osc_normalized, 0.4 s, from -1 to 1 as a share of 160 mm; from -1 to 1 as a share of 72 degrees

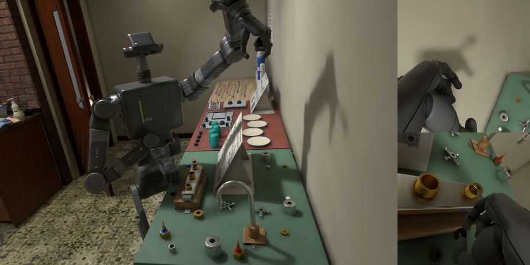R 228 -21 72, 1 -1 -100, 97 25 0, 5, tips 18 32 107, 18 60 109, 6 44 63, -10 41 57, -22 41 52. L 554 216 623, 0 0 -100, -97 -25 0, 34, tips 16 -13 113, 15 -80 113, 6 -44 74, -10 -40 66, -22 -39 60. Base. Camera 1289 -378 747, -84 41 -36, 47 88 -11

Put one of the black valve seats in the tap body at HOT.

[-0.122, 0.288, 0.164, 0.004, 0.003, 0.377, 1.00, 0.000, 0.000, 0.000, 0.000, 0.000, 0.000, 0.000, 0.000, 0.000, 0.001, 0.006, -0.006, 0.000, 0.000, 0.000, 0.002, 0.001, -0.001, 0.000, 0.000, 0.000, 0.66, 0.006, -0.058, -0.012, 0.008, 0.057, -0.012, 0.000, 0.000, -0.006, 0.000, 0.002, -0.008, 0.003, 0.000, -0.006, 0.000, 0.000, 0.000]
